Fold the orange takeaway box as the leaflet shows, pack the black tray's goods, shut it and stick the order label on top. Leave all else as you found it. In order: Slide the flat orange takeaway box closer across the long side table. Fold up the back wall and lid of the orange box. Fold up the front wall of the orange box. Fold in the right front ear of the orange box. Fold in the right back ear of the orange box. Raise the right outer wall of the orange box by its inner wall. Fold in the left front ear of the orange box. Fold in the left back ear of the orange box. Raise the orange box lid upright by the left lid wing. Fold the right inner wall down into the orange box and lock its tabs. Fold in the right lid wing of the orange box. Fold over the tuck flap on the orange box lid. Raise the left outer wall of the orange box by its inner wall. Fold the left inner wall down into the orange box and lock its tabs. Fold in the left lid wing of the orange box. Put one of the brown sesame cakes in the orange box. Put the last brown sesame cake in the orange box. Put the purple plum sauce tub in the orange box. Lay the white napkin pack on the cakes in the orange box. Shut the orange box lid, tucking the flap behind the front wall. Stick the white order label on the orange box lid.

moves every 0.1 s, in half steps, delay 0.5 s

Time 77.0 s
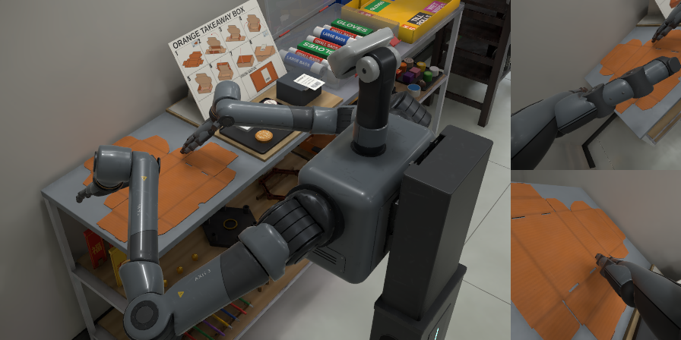C540 R465786612523597489413526541028t558603574i533643597m506653601r478644597e564744592 L415752516511598486566482427096t624496534i534356595m506347601r478356597e452727419

L502574554498504499500
L502576524
L501570508
L500544500
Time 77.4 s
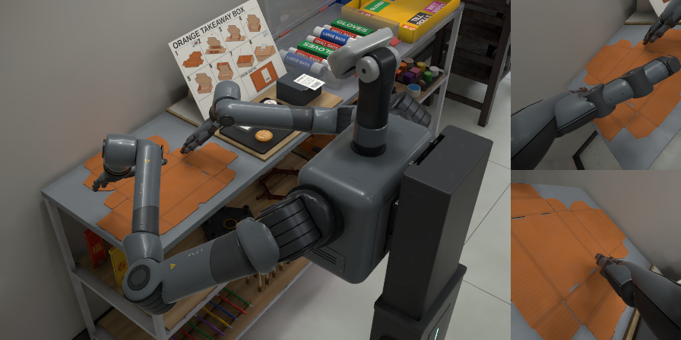C540 R465786612523597489413526541028t558603574i533643597m506653601r478644597e564744592 L415767542515597481560476424096t624496534i534356595m506347601r478356597e447733445

L500516500
L502502501
hold
hold
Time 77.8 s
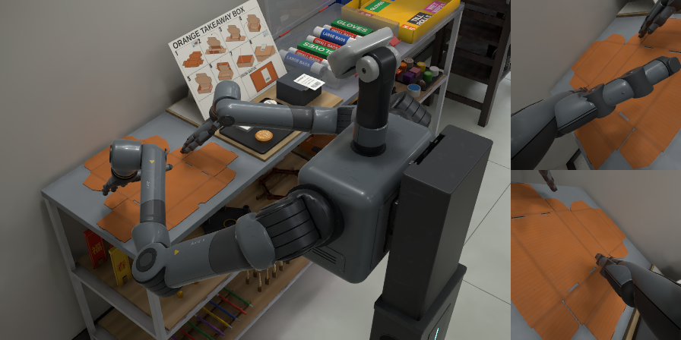C540 R465786612523597489413526541028t558603574i533643597m506653601r478644597e564744593 L416783552516596478558473423096t624496534i534356595m506347601r478356597e449737458

hold
R503514500500502500500 L500514500500502500500
R504530498 L500530500
R504536498 L500534500
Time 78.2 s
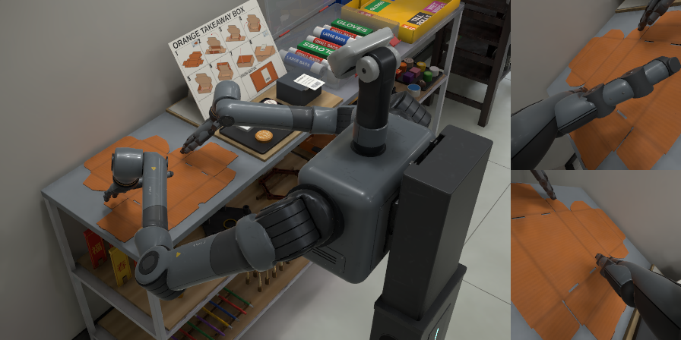C540 R465786612523597489413526541028t558603574i533643597m506653601r478644597e564744593 L416787552516597479558474423096t624496534i534356595m506347601r478356597e450739458

R501530498 L500528500
R501518498 L501518498
R501508498
Lm500501502
R500504500500500497500m500498503 Lm500503503
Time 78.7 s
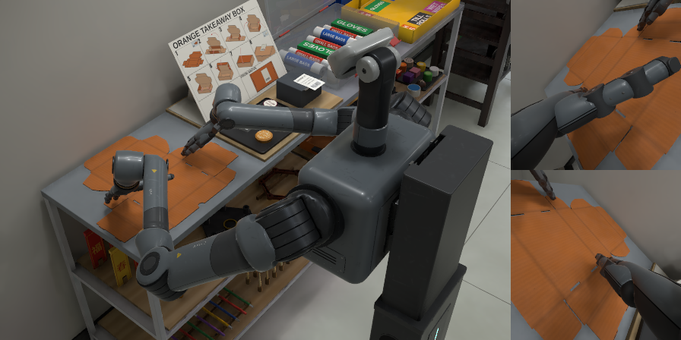C540 R465790612523597488413526542028t558603574i533643597m506653601r478644597e564745592 L416790552515597479557474422096t624496534i534356595m506347601r478356597e451740458

R500504500 Lm500504505
R501504498m500497504 L501504498m500505505
R509510492 L510508493m500505506
R519512485 L519512485m500506506
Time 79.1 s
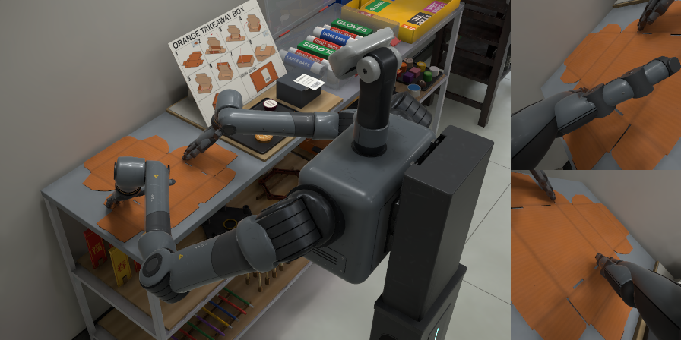C540 R466793612522597489413525542029t558603574i533643597m506655599r478644597e565747591 L416793552515597479557475422096t624496534i534356595m506346600r478356597e452741458

R531510476m500495505 L530512477
R537508471 L536508472497502498500m500508508
R541508469m500494507 L539508469m500509509
R544510466496500495500 L540510467m500509509
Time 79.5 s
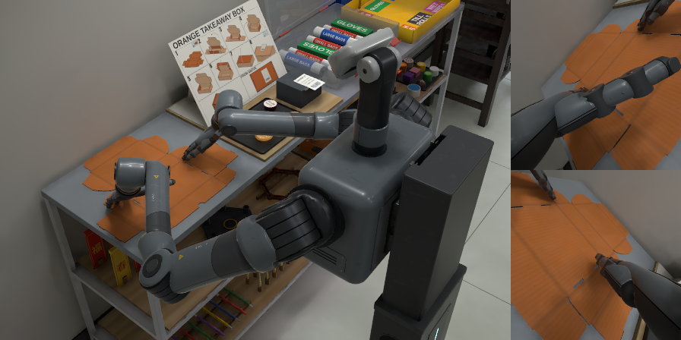C540 R466793612522597490413524542029t558603574i533643597m506655600r478644597e565747591 L416793552515597480557475422096t624496534i534356595m506346601r478356597e452741458

R545510464 L543510467m500509509
R546510462m500493508 L545510464m500508509
R548510464496500495500m500492509 L544510466495502494500m500507508
R545510464m500491510 L543512467m500506507
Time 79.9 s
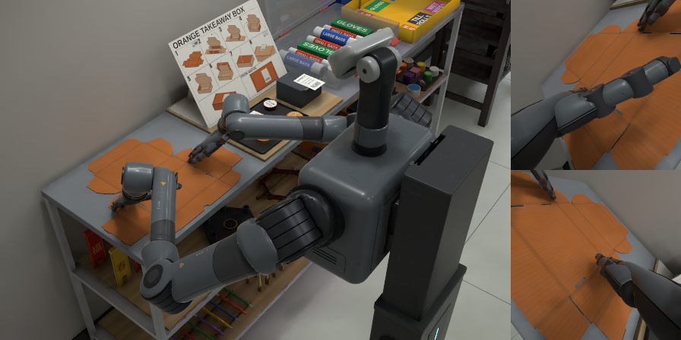C540 R471794608521597490413523543030t558603574i533643597m506656598r478644597e571749590 L421794548513597481558477422096t624496534i534356595m506347601r478356597e453744452

R543510467 L541512469m500506507
R539512469 L537510471
R535512474m500491510 L534510475m500508509
R530512477 L527510481m500507507
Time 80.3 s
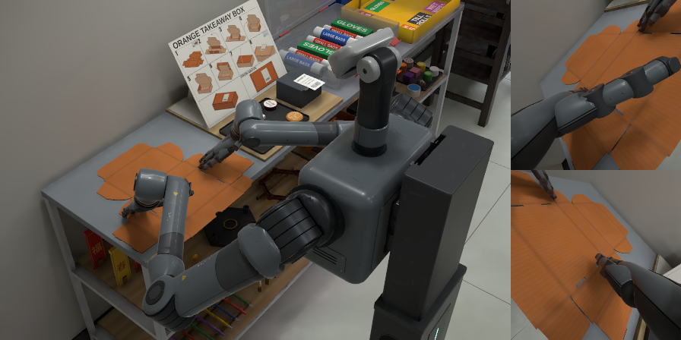C540 R480794601521597490413523543030t558603574i533643597m506657597r478644597e581752589 L429794542512597481558478422096t624496534i534356595m506348602r478356597e455746443

R519510485 L517510488m500504504
Rm500490511 L508510493m500503502
Lm500505505
Rm500490512 Lm500508508
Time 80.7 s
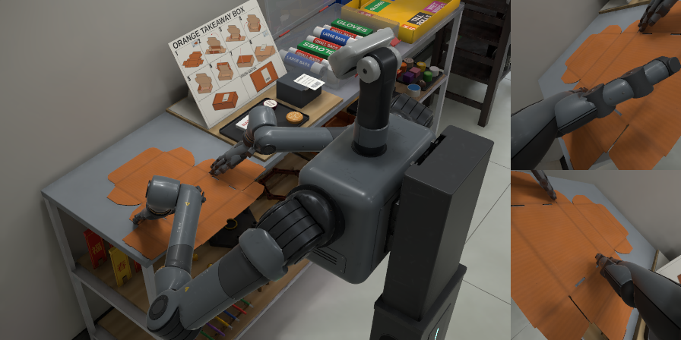C540 R488794594520597491413522544030t558603574i533643597m506656597r478644597e590754587 L438794535513597482558478421096t624496534i534356595m506346600r478356597e458747435

R502510497m500489512 L502504501m500511512
R499498502m500488513 L498494503m500510511
R494486501m500488513 L494482505m500507509
R495476486498502496500m500489511 L485476503498506496500m500506507
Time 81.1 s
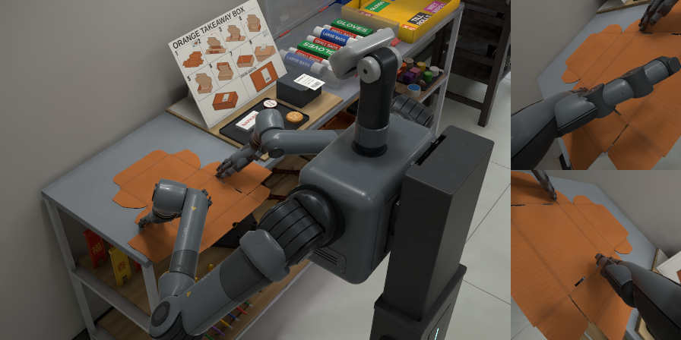C540 R492794591520598491413522544030t558603574i533643597m506656597r478644597e594754586 L441794533513597481558477422096t624496534i534356595m506345598r478356597e459748433

R499474462500504500500m500492508 L473474502503512500500
R500482424504504508500m500499500 L454484498510520503500m500497497
R500494397508506513500m500506494 L439500494516528505500m500494494
R502502386508508516500m500507493 L430512492519532505500m500494494
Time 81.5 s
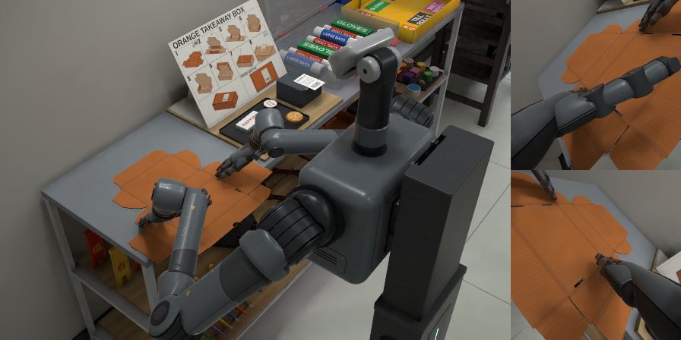C540 R492794591520597490413522544028t558603574i533643597m506653601r478644597e593754586 L441793533514597481557477422096t624496534i534356595m506348602r478356597e459747433

R503508384508510516500m500508492 L428514493519532505500
R510518387509510517500 L429516494519532505500
R516524389513510520500e515530454 L429514494519532505500m500499498
R522530391513510520500 L429514494521532506500
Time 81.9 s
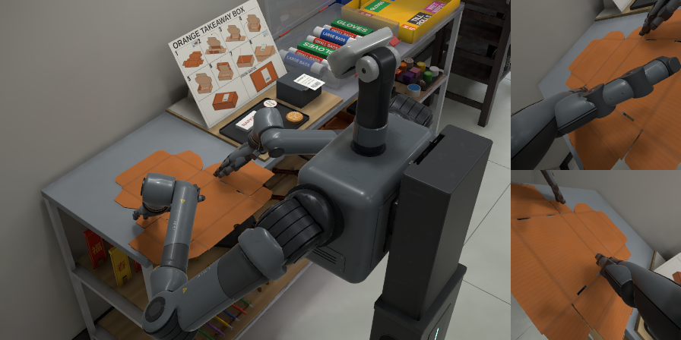C540 R491789583518598491413520546023t558603574i533643597m506643612r478644597e592756585 L435789534512598482550479416096t624496534i534356595m506353608r478356597e456744433

R525534398514508518500 L429514494520530507500m500498497
R521536423511506516500 L432518496518530506500m500496495
R515536451506504509500 L436522502518528503500
R507532478502502504500 L446530512517524501500m500497496
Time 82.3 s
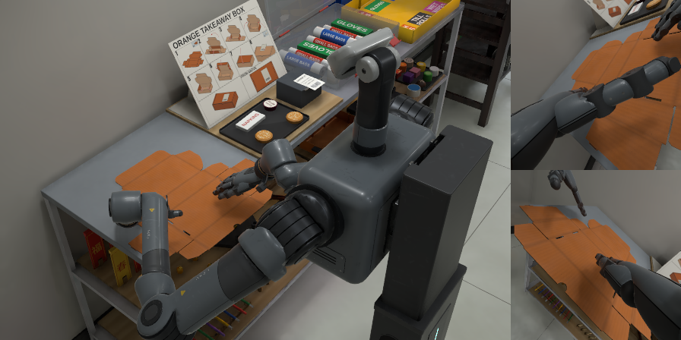C540 R492791558505600497415506553028t558603574i533643597m506652603r478644597e594763575 L419792533506600494528493404096t624496534i534356595m506347602r478356597e455741429

R503524492 L455536519516520499500m500500499
R503516500 L460538522514516498500
R502512501 L461538521514514498500m500498498
R500512500 L478526513510510497500
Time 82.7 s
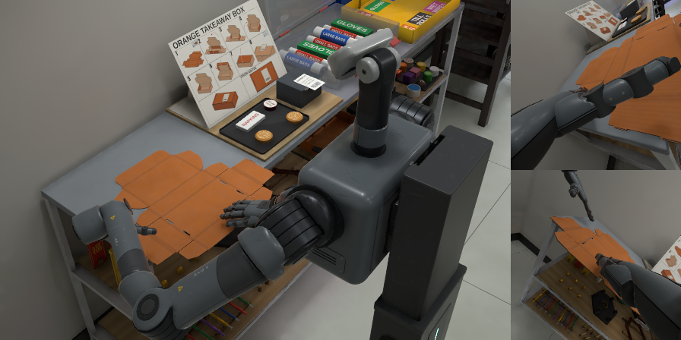C540 R496798537491599507420488558028t558603574i533643597m506652602r478644597e598768564 L404796532503600508504508400096t624496534i534356595m506348602r478356597e453739432

R500512500 L492512504
R502510501
R503510500e498496506 Lm500499499
R500512500
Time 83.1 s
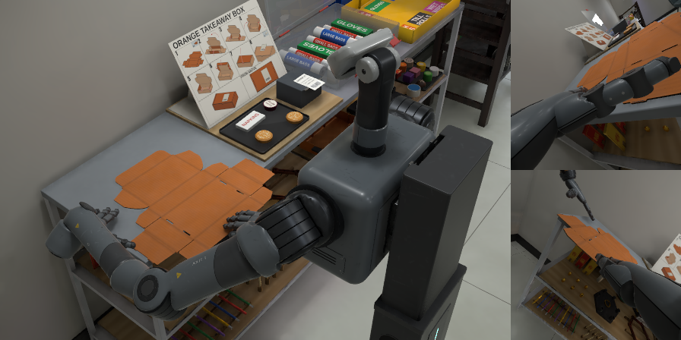C540 R497803534489599508421486559028t558603574i533643597m506653601r478644597e600769562 L394803536506598521489521403096t624496534i534356595m506348602r478356597e451740448

R499512502
R500508500
Lm500501500
hold
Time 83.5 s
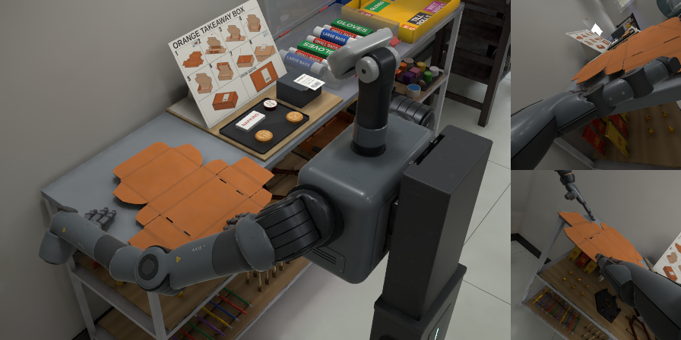C540 R497805534489599508420486559028t558603574i533643597m506653601r478644597e600769562 L391806538509596525485526405096t624496534i534356595m506346600r478356597e450739459

Lm500502501
Rm500499501 Lm500501501
L510504513504500501500
L525506529509500504500
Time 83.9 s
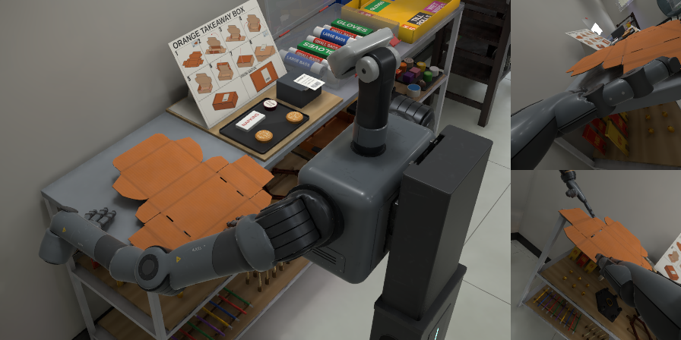C540 R497808534489599508420486559029t558603574i533643597m506653601r478644597e600768563 L391806538508597524485526404096t624496534i534356595m506345599r478356597e450738459

L533508540509500504500
L532506544506500502500
Rm500499502 L528502549
L525502549
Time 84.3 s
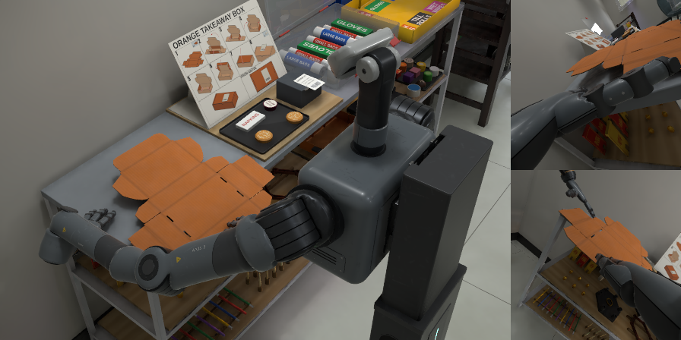C540 R497808534489599508420486559028t558603574i533643597m506653601r478644597e600768563 L391806538508597524485525404096t624496534i534356595m506347601r478356597e450738459

R499496502m500498502 L516500535
R500490500m500496503
R500486500 L500500500
R497486500m500500499
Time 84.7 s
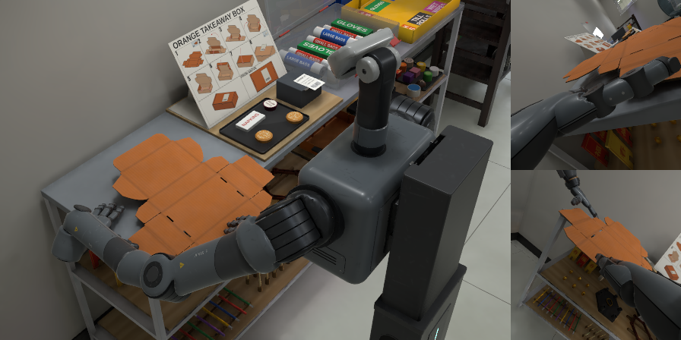C540 R497807534489599508420486559028t558603574i533643597m506653601r478644597e600768563 L397807546506595530484530406096t624496534i534356595m506347601r478356597e453743458

R488484506502500501500m500502498
R472478514504502505500m500502498
R451476521m500502499
R434478528502502501500e442506506
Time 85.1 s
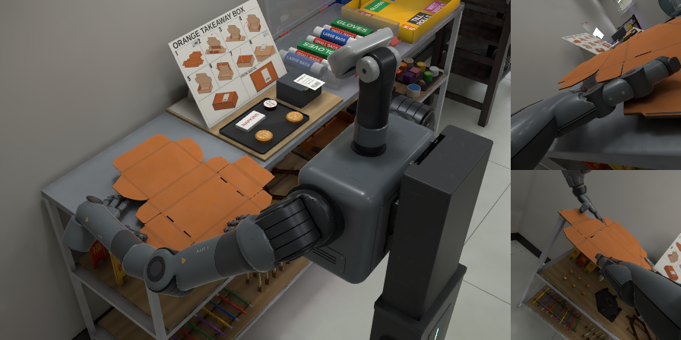C540 R497806535489599508420486559028t558603574i533643597m506652603r478644597e600768563 L400808553506595530484531406096t624496534i534356595m506347601r478356597e454743462

R421484531e431504508
R417488533e431502505
R431498525e443500502
R451510515
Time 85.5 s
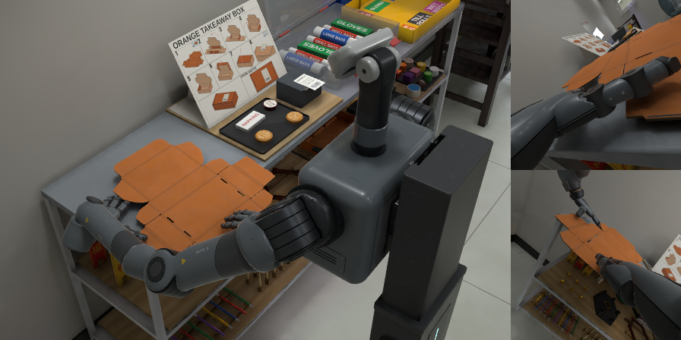C540 R494803536487599510421484559028t558603574i533643597m506652602r478644597e598769563 L400808553506595530484531406096t624496534i534356595m506347601r478356597e454743461

R473522509m500500499
R490528507
R496530505m500500499
R498532503m500499501 Li500498497
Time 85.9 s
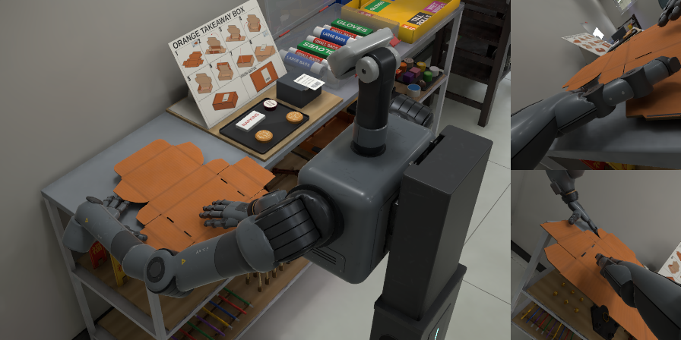C540 R478799542487599510422484560028t558603574i533643597m506653601r478644597e584770564 L400808553506595530484531406096t624496534i534356595m506347601r478356597e454743461

R500528503i500500499m500499502 Li501495493
Rm500499502
Ri500498502m500497504
Ri500498502m500496506r500497503 Li501496493
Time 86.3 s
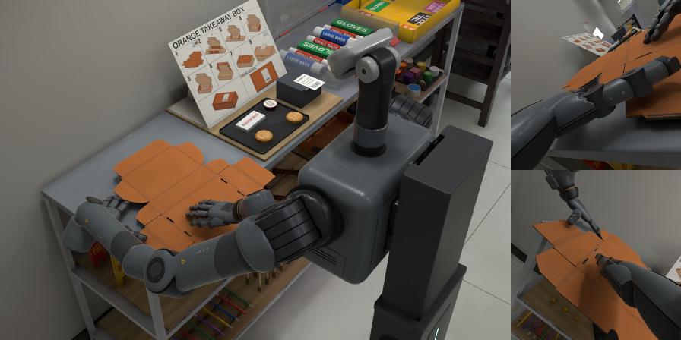C540 R471803545487599510422483560029t558603574i533643597m506654600r478644597e578770563 L400808553506595530485531406096t624496534i534356595m506347601r478356597e454743461

Rm500495507r500497504
R502516501i500498503m500494507r500496505
R502518501m500494507 Li501496494
R502520501i500497504m500494507
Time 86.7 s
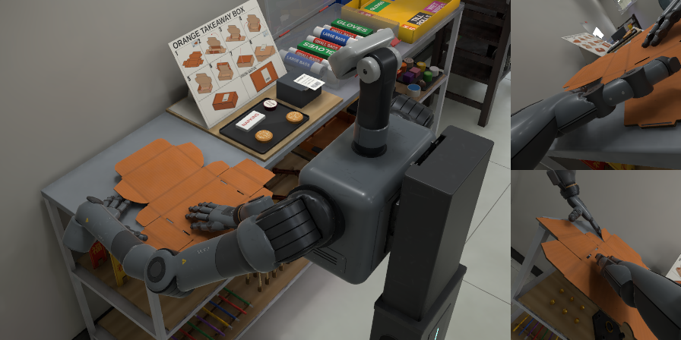C540 R470806545484598512422480560031t558603574i534645593m506657596r478646594e579770563 L400808553506595530485530406096t624496534i534353592m506347601r478356597e454743461

R503522500i499496505m500492509
Ri499495506 Li500501501
Ri499495507m500491510 Li499506508
Ri499494507m500491510r501495505 Li498511514
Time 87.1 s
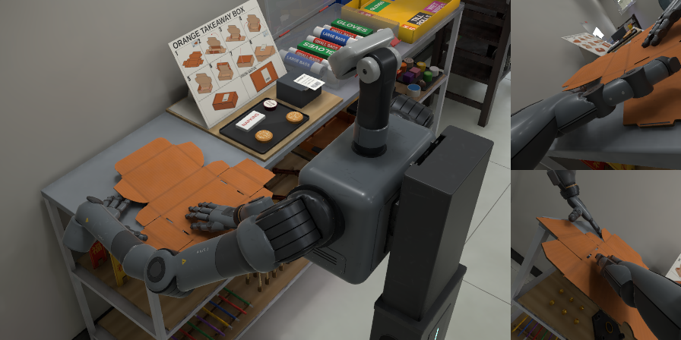C540 R470806545484598513422479560031t558603574i534645593m506657597r478646595e579770563 L400808553506595530485530406096t624496534i534352590m506347601r478356597e454743461

Ri499495506m500490511 Li498512514
R504520501r501494506 Li499511511
R506522499m500490511 Li499506506
R506524499i499495506 Li500500501
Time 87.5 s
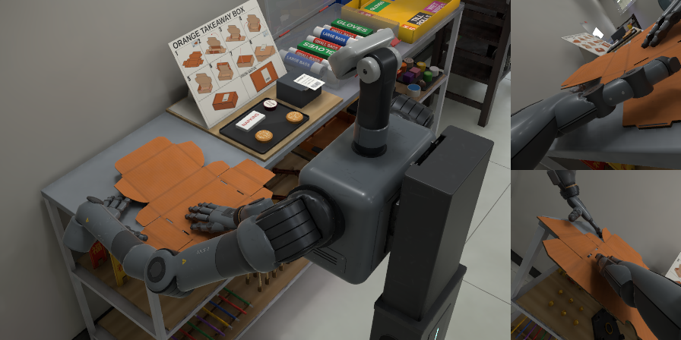C540 R470807546483598514423478560031t558603574i534645594m506656597r478646595e579770563 L400808553506595530484530406096t624496534i534351587m506347601r478356597e454743461

Rm500489512r501494507 Li501494494
L504502505503502500500i501492490m500499500
R506524499 L512496517511504498500i501495494
Rm500488513 L523488525518502499500i501495493m500499499
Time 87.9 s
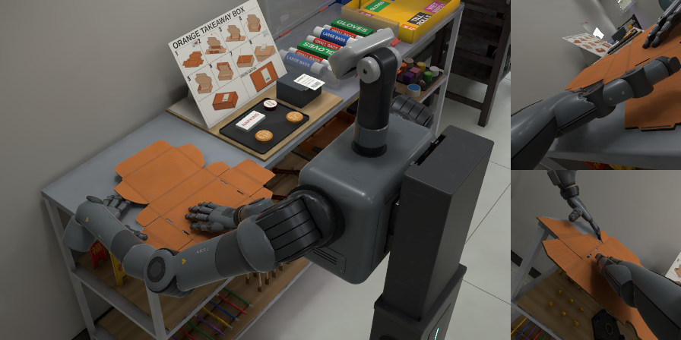C540 R470806546482597514423478559030t558603574i534644595m506656598r478645595e579770563 L400807553506595530485531406096t624496534i533363602m506347601r478356597e454743461

Rm500487513r501493507 L532482527524500498500i501495493m500501500
Rm500487514r501493508 L537470521528502496500m500499498
Ri499495505m500486514 L537454513529508495500m500496495e511518468
Rm500486514 L534442501522518497500
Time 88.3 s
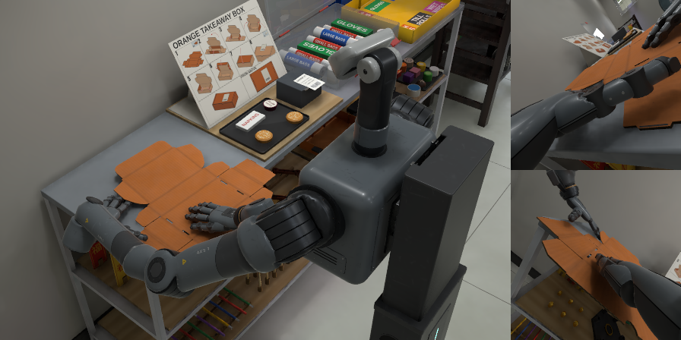C540 R469806546482597514423477559030t558603574i534644595m506656598r478645596e579770563 L401807553506595531484532406096t624496534i533359599m506347602r478356597e454743461

Ri499494505m500485515 L528434486511526498500
Ri499493506 L523432473497530500500m500499499
Rm500485515 L518436461485530506500i501495493
Ri499493507 L518442453477528510500
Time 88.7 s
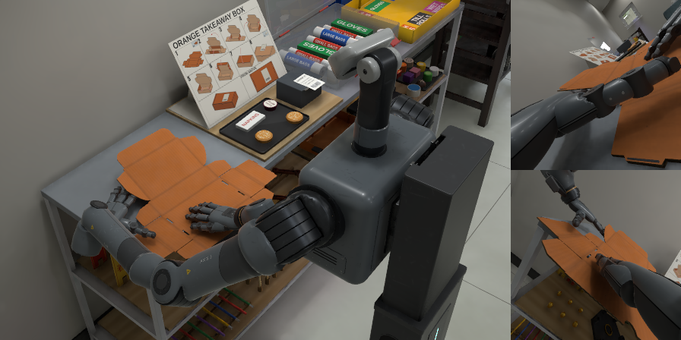C540 R470806546481597514423476559030t558603574i533644596m506655599r478644597e580770563 L407803558508588546485547413096t624496534i533358598m506349604r478356597e457748457

Ri499494506m500485515 L522446449473526512500i501495493m500501501
Rr501495505 L524450448469524514500i501495493
R506528499i499494506 L530456447468520516500i501495493m500501501e478454456
Rm500486514 L534466445471516518500i501496493m500501501
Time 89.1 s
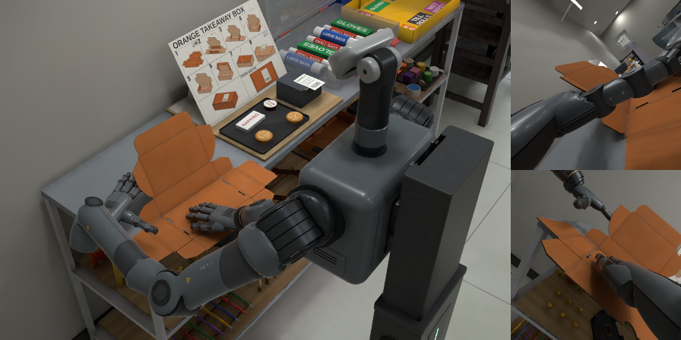C540 R469806546481597515423476560028t558603574i533642596m506654600r478644598e579770563 L414790555517584552472554421096t624496534i533357597m506345599r478356597e456747451

L541476446472512517500i500497494
R506526499r501496504 L544488448476510515500
Rm500486513 L542500454482508511500
Rm500487513 L537512461487504508500
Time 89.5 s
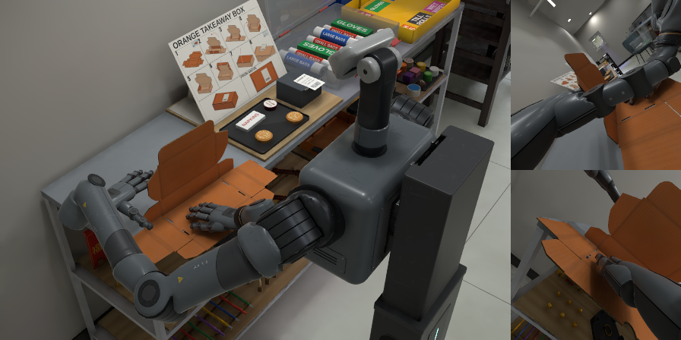C540 R470806546481597515423476560028t558603574i533641597m506654601r478643598e579770563 L419778544517594530452535419096t624496534i534354593m506346600r478356597e451739443

Ri499495507m500486513 L531516469491504506500
Rm500485514 L517512485495502504500
Rr500497504 L496502505500500500500i500498497
Ri499496505m500484514 L470496530508500493500i500499498
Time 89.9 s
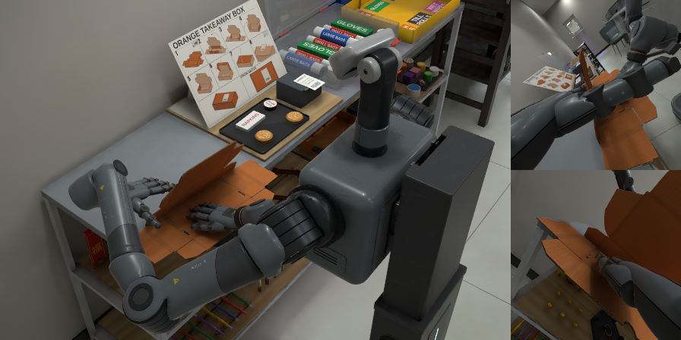C540 R470806546481597515423476560028t558603574i533641597m506654601r478643598e579770563 L427772531505599509442510420096t624496534i534352589m506347601r478356597e449732432

Ri500497503r500497503 L444494553518496486500i500500499
Rr500497503 L432504569527492481500i499504506
Ri499495505 L433524572533488477500i498512515
Ri500497503m500484515 L439544570537482478500i498512514
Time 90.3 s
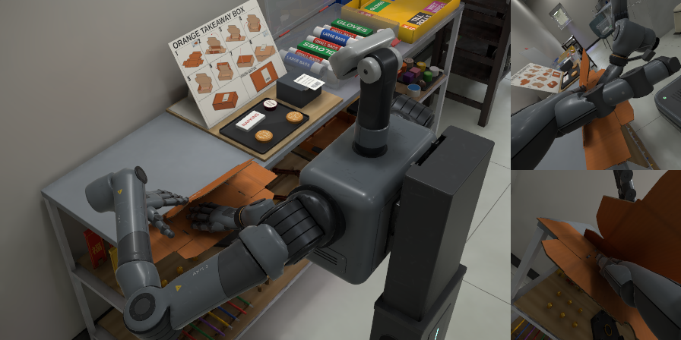C540 R470806546481597515423476559028t558603574i533642598m506654601r478643598e579770563 L434774524500600501440501420096t624496534i534351589m506347601r478356597e451730425

Rr500498502 L448558566539476479500i498513514
L450566555536470482500i499509509
L453570542530466487500i500502503
Ri500498502 L455552516514470495500i501494495
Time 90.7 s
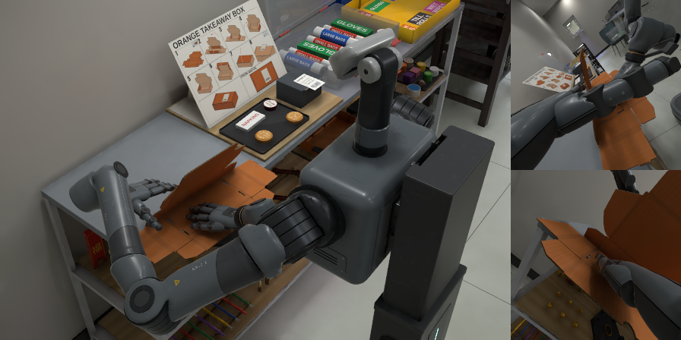C540 R470806546481597514423476559028t558603574i533642598m506653601r478643598e580770563 L425773534509599514443517419096t624496534i534351587m506347601r478356597e449734435

Ri500498501r500499501 L459514484495480504500i501491491e497494478
Ri500498501 L463482459481488508500
Ri500498500 L467468445474492508500
Ri500499500r500499501 L468462443471496508500i500498498
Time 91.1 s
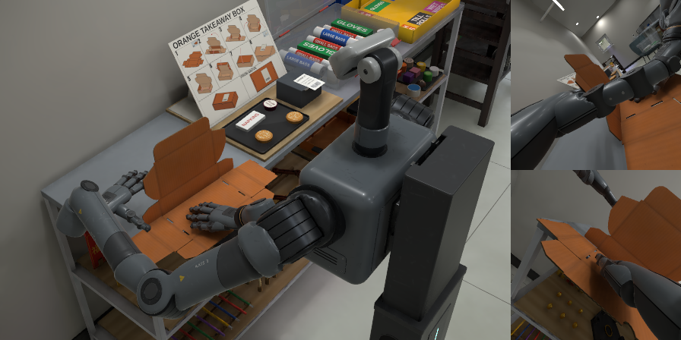C540 R470806546480597514423476559027t558603574i533641599m506653601r478643598e580770563 L414783549520588542462547420096t624496534i532366605m506347601r478356597e453743448

Ri500499499m500484515 L468460443471496508500i500499499
Ri500498500 L476470456478496506500
Ri500497501m500483516 L487488480489498502500
hold
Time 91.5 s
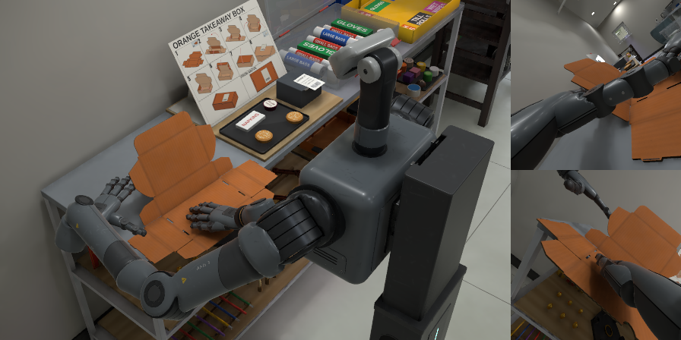C540 R470806546480597514423476559028t558603574i533641598m506653601r478644598e580770563 L406787547513588545475547415096t624496534i533359599m506347601r478356597e453743446

R503524500m500482517
hold
Rm500481517
Ri500499503r500498503
